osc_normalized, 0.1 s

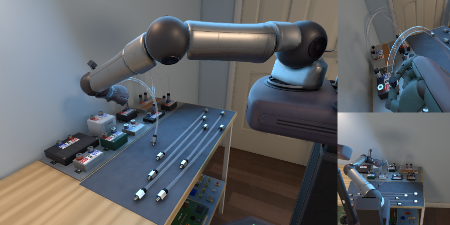R 722 20 141, 64 -37 -68, -50 -86 0, 6, tips 17 33 107, 18 61 109, 6 46 62, -10 44 56, -22 42 51. Base. Camera 85 650 451, 46 -79 -40, -87 -49 -3

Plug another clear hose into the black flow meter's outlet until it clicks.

[0.036, -0.070, -0.071, 0.000, 0.000, 0.000, 1.00, 0.000, 0.000, 0.000, 0.000, 0.000, 0.000, 0.000, 0.000, 0.000, 0.000, 0.000, 0.000, 0.000, 0.000, 0.000, 0.000, 0.000, 0.000]
